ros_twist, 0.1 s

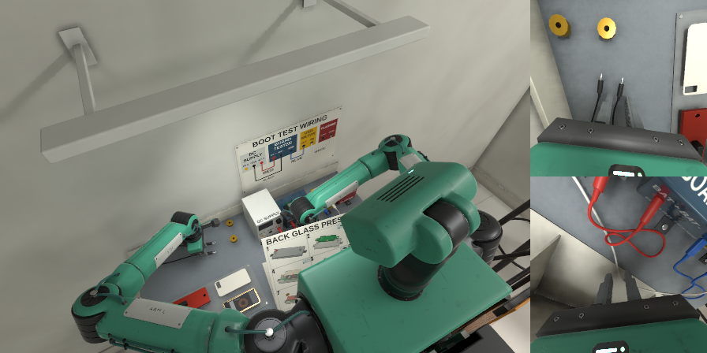R 400 -60 41, -15 -14 -98, 66 -75 0, 22. L 566 316 37, -2 -11 -99, -96 28 -1, 23. Base. Camera -43 288 1108, 59 -24 -77, -43 -90 -5

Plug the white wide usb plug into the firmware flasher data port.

right_twist: {linear: {x: -0.003, y: -0.004, z: 0.000}, angular: {x: 0.00, y: 0.00, z: 0.00}}
right_gripper: {position: 0.022}
left_twist: {linear: {x: 0.000, y: -0.008, z: 0.000}, angular: {x: 0.00, y: 0.00, z: 0.00}}
left_gripper: {position: 0.023}
cmd_vel: {linear: {x: 0.000, y: 0.000}, angular: {z: 0.00}}
